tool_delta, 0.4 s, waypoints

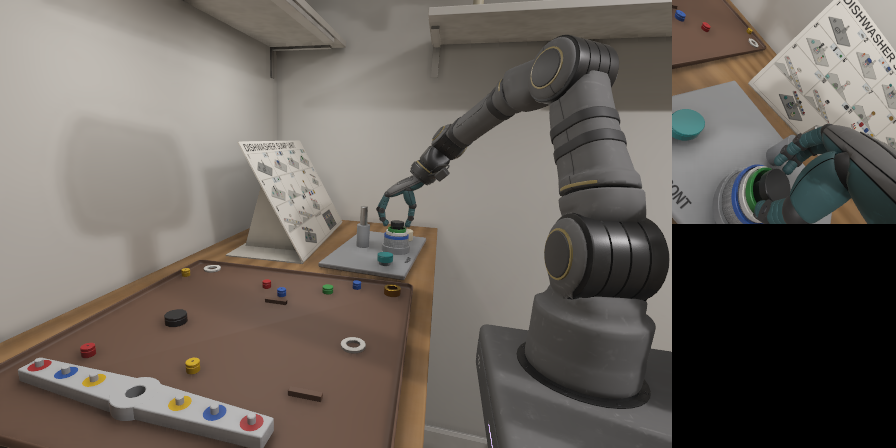R 151 197 869, 1 100 1, -96 1 28, 38, tips 13 14 104, 20 65 105, 6 65 105. Base. Camera 283, 1 23 97, 100 -3 0

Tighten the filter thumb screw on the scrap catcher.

R499500500498501393501t500500500i500501500m500501500 B500500500
